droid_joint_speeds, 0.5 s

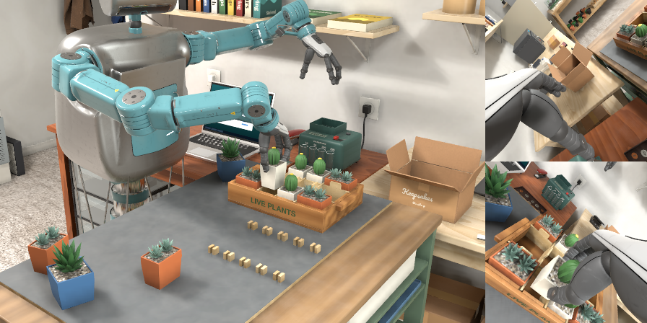R joints 87 12 -67 52 99 -77 -55, 590 -31 139, 0 1 -100, 0 100 1, 45, tips 15 15 124, 21 75 126, 4 75 126. L joints 93 82 -60 114 80 -81 32, 468 400 264, 0 0 -100, -100 0 0, 96, tips 15 12 123, 21 -106 124, 4 -106 125. Torso joints 299. Base. Camera 1350 -1189 695, -55 75 -37, 80 60 1

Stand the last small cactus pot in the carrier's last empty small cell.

[-0.14, -0.01, -0.09, -0.06, 0.01, 0.15, -0.13, 0.68, 0.000, 0.000, 0.000, 0.000, 0.000, 0.000, 0.000, 0.000, 0.000, 0.00, 0.00, 0.00, 0.00, 0.00, 0.00, 0.00, 0.00, 0.000, 0.000, 0.000, 0.000, 0.000, 0.000, 0.000, 0.000, 0.000, -0.001, 0.000, 0.000, 0.000]
